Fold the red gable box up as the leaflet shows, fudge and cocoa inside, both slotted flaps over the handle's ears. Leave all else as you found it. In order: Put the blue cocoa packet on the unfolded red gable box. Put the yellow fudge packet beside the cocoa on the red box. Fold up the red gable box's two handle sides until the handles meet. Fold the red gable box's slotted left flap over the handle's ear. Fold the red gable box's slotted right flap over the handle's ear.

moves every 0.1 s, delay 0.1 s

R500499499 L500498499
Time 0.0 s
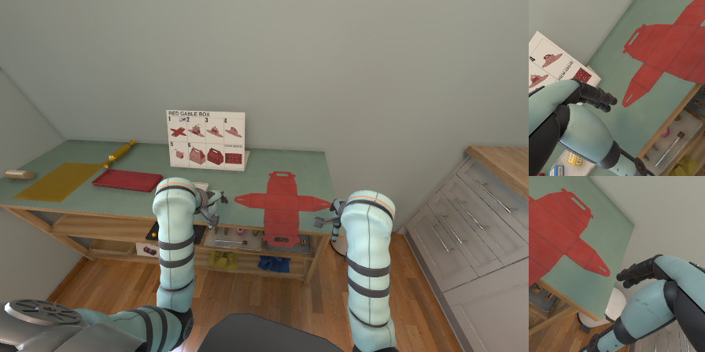C543 R551616321500600500526500597081t513490603i518589604m503590605e555626250 L465618333500600500474500403080t513510603i518411604m503410605e448631267 E515540

E492503
E474510
E458516
E458516
hold
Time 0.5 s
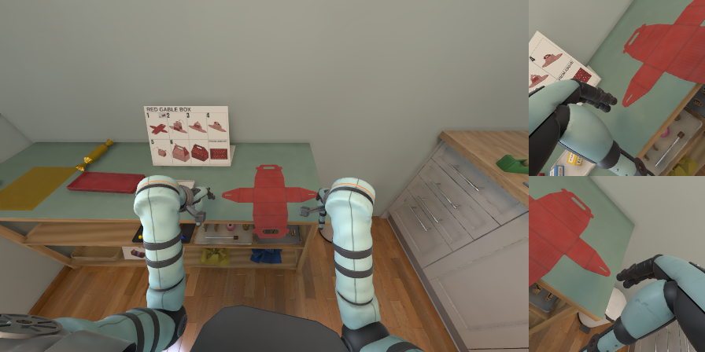C545 R541615326500600500515500599081t513490603i518589604m503590605e552625256 L454617328500600500485500401080t513510603i518411604m503410605e445630261 E508542

hold
hold
hold
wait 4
Li499500500m500510501
Li497500500m500537490
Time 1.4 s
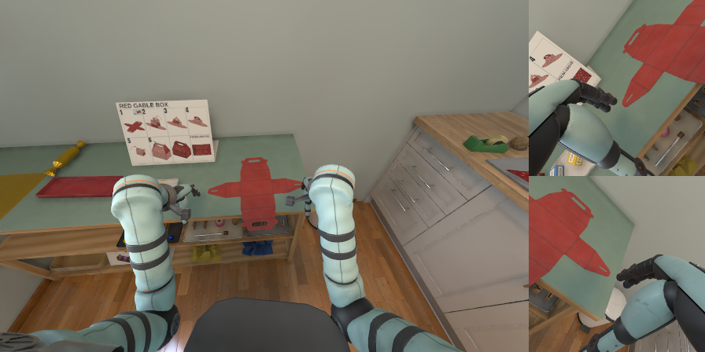C547 R534614329500600500508500600081t513490603i518589604m503590605e550624260 L447617325500600500492500400080t513510603i518411604m503411605e443630257 E504544

Li496500500m501550470
Li496500500m502539461
Lm502519469
hold
Lm500502494
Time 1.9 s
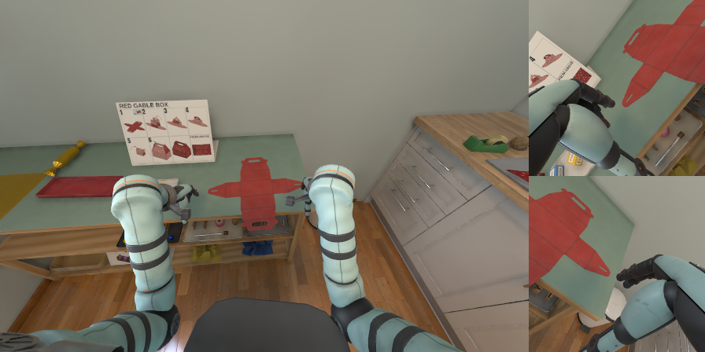C547 R534614329500600500508500600081t513490603i518589604m503590605e550624260 L447617325500600500492500400060t513510603i513412604m505463568e443630257 E504544

Lm500500496
hold
Ri498500500m500490501
Ri497500500m500463490
Ri496500500m501450470
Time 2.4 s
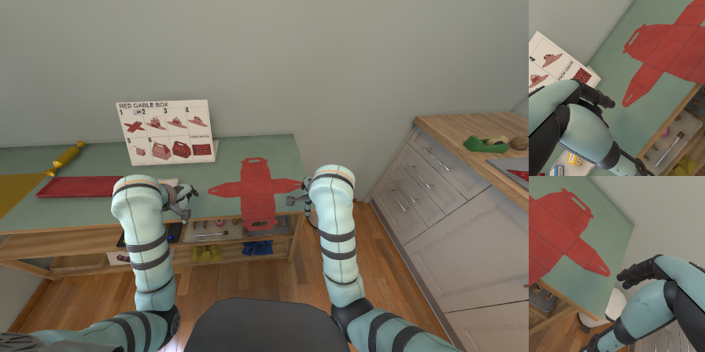C547 R534614329500600500508500600081t513490603i517589604m503584606e550624260 L447617325500600500492500400060t513511603i513412604m505463563e443630257 E504544

Rm502461461
Ri498500500m502481469
hold
Rm500498494
Rm500500496
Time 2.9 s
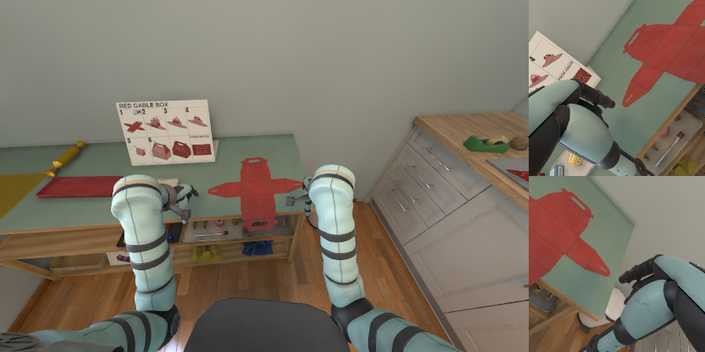C547 R534614329500600500508500600060t513490603i513589604m505536566e550624260 L447617325500600500492500400060t513511603i513412604m505463563e443630257 E504544

hold
Re509500503
hold
L501499499
hold
